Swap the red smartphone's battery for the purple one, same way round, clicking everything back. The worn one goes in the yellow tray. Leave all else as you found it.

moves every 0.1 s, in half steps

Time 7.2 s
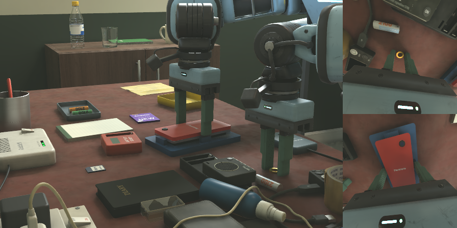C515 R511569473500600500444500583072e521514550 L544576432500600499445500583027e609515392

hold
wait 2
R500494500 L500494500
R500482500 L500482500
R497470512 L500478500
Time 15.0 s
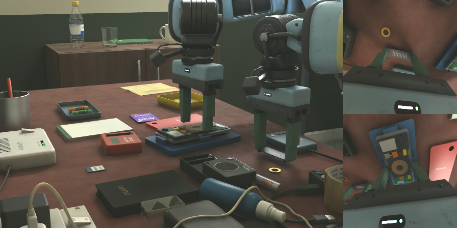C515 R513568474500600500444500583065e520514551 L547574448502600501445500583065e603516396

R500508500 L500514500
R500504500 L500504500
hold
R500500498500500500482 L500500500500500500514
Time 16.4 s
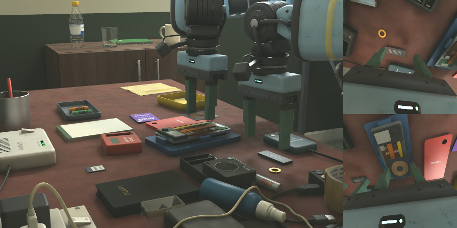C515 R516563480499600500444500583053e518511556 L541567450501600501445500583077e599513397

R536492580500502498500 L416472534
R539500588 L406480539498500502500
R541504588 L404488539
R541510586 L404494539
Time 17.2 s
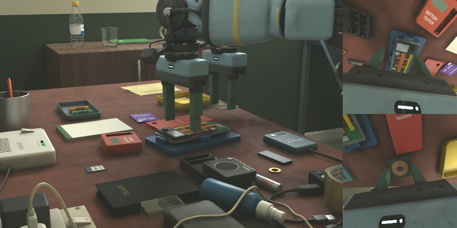C515 R531568515499600499445500583053e514515590 L503564465501600500445500583077e572510428

R511528523 L463516512
R504516508 L482510505
hold
hold
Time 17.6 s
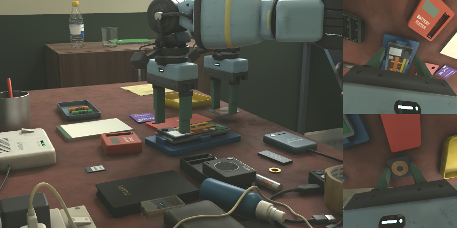C515 R532571517500600500445500583053e515517593 L499566466500600500445500583077e569511433

hold
R502516500 L500510500
R502530500 L500518500
R500526500 L500518500
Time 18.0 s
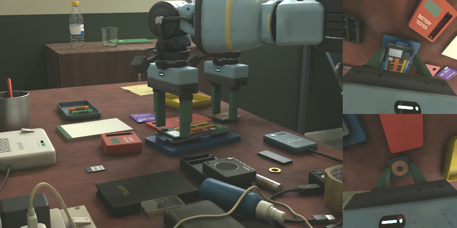C515 R532575517500600500445500583053e515519593 L499568466500600500445500583077e569512433

R500514500 L500510500e500498500
hold
hold
hold
R500502500500500500514 L500500500500500500482
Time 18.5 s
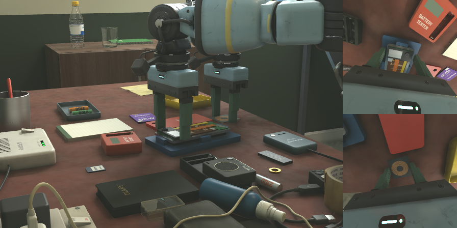C515 R532576517500600500445500583053e515520593 L499569466500600500445500583077e569512433

R500502500500500500508
hold
R500502500
R500496500 L500494500
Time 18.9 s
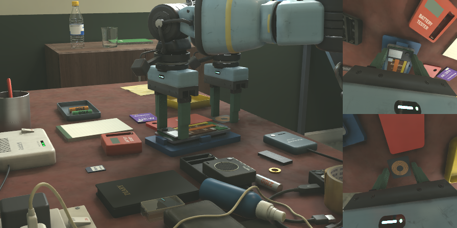C515 R532576517500600500445500583061e515520593 L499569466500600500445500583065e569512433

R500484500 L500482500
R496468492500500500460 L506472492
R489458477500500500460 L521474477
R478458455500500500469 L538482460
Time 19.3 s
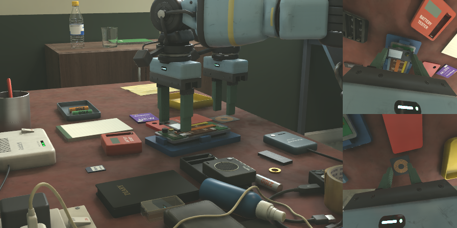C515 R531570515500600500445500583033e514517591 L501564464499600500445500583065e571510429

R468464432 L553490445
R463474416 L561496437500500498500e546494424
R459482410 L561502437
R459490412 L561504439
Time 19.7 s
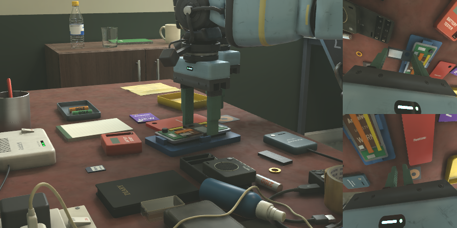C515 R523564498500600500445500583016e514514575 L514563452499600500445500583065e581510413

R459494412 L561508439
R461502414 L557516441
R462506422500498502500 L551522447
R469510438 L538526460
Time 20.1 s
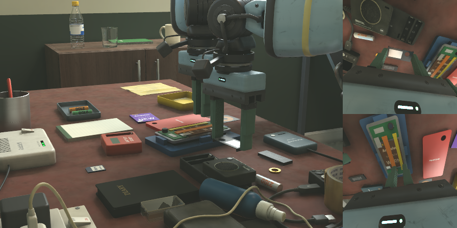C515 R515564479501600501444500583016e518512556 L527566439500600500445500583065e594512401

R480514459 L523526477
R487514477 L511520491
hold
R498502498
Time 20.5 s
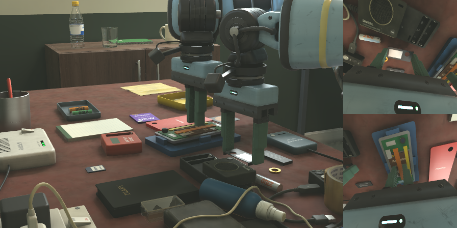C515 R512566473500600500444500583016e520513550 L530570436500600500445500583065e597514399

hold
hold
R500508500 L500516500
R500516500 L500532500
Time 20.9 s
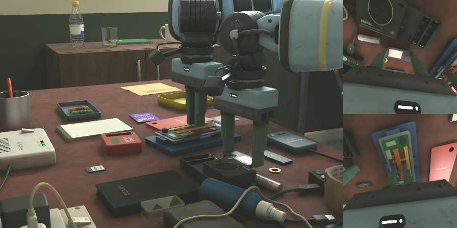C515 R512567473500600500444500583016e520513550 L530573436500600500445500583065e597514399

R500516500 L500528500e500506502
R500510500 L500514500
R500504500
hold
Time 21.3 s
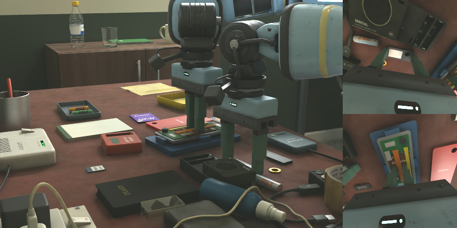C515 R512569473500600500444500583016e521514550 L530575436500600500445500583065e597515399

hold
R500500500500500500492 L500502500500500498514
L500502500500500498508
hold
hold
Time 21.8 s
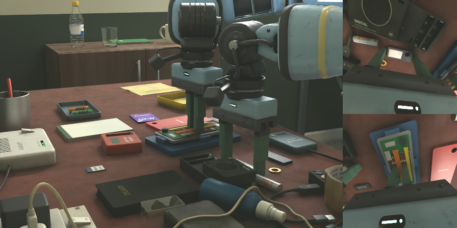C515 R512569473500600500444500583011e521514550 L530575436501600500445500583073e597515399

R500494500 L500494500
R500482500500500500497 L500482500
R501474512500500500497 L498470502500500502460
R504476534500500500504 L492464508500500502460
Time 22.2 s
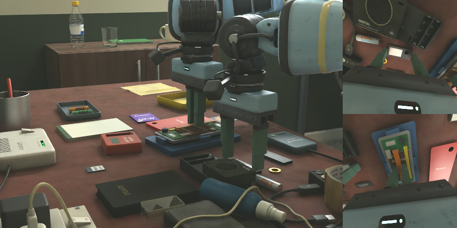C515 R512566474500600500444500583011e520512551 L530572436500600500445500583059e597514399

R505484558 L481464519498500502460
R506488578 L468468534498500502500
R507494591 L462474542498500502500
R509498593500502498500 L457482546498500502500
